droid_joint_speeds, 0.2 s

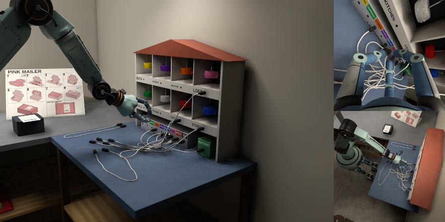R joints -6 25 112 16 -24 48, 636 48 127, 83 -1 -56, 27 -87 42, 22, tips 0 -19 146, 16 10 147, -17 9 147. Torso joints 208. Base. Camera -17 -975 454, 58 78 -24, 80 -59 1

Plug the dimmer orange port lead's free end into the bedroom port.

[-0.10, 0.43, -0.33, 0.12, 0.10, -0.09, 0.85, 0.000, 0.000, 0.000, 0.000, 0.000, 0.000, 0.000, 0.000, 0.000, 0.000, 0.000, 0.000, 0.00]
